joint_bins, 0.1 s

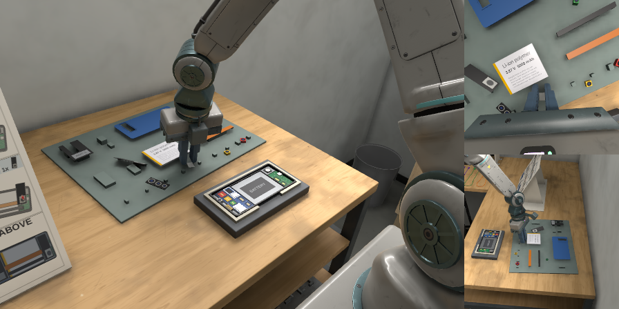R joints 23 37 28 115 -48 28 -122, 558 -17 23, 19 -7 -98, -29 -96 1, 11. Torso joints 528. Camera 33 378 479, 59 -58 -56, -67 -74 7

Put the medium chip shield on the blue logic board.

129 126 129 128 132 129 130 21 128
